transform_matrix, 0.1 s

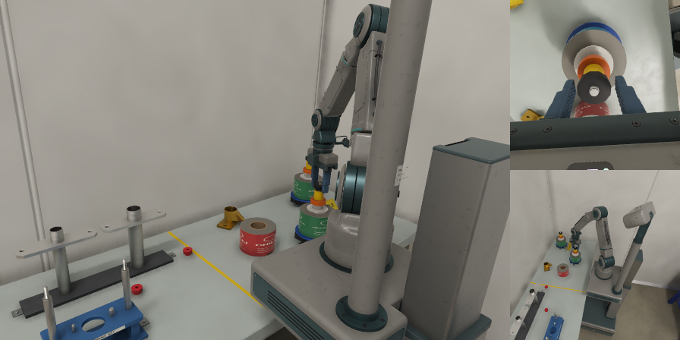R 406 -232 201, -1 -1 -100, -98 20 1, 52. Base. Camera -399 641 654, 76 -57 -33, -59 -81 4
matrix: -0.200 -0.980 -0.012 0.406 -0.980 0.201 -0.008 -0.232 0.010 0.010 -1.000 0.201; gripper: 0.052
base: 0.000 0.000 0.000

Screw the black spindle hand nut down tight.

matrix: 0.275 -0.962 -0.003 0.405 -0.962 -0.275 -0.005 -0.233 0.004 0.004 -1.000 0.201
